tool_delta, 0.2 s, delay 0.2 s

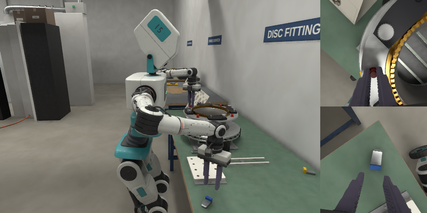R 222 575 754, 0 100 0, -77 0 63, 41. L 238 433 1515, 0 100 0, 83 0 -56, 13. Base. Camera 665, 0 28 96, 100 1 0

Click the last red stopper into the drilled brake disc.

R500500500 L500500518500500500487 B500500500
